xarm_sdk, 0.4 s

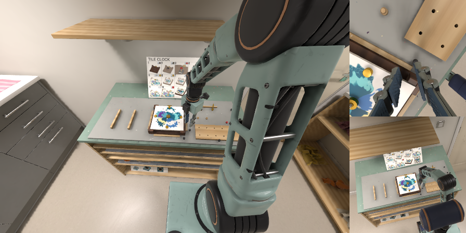R 424 82 949, 1 0 -100, -70 -71 0, 26. Base. Camera -3 140 1491, 65 4 -76, 6 -100 0
arm.set_servo_cartesian([424.1, 81.9, 948.5, -179.7, -0.2, -44.6])
arm.set_gripper_position(162)
base.move(0.0, 0.0, 0.0)

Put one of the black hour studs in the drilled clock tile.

arm.set_servo_cartesian([411.2, 72.0, 935.5, -180.1, -0.2, -50.9])
base.move(0.1, 0.0, 0.0)
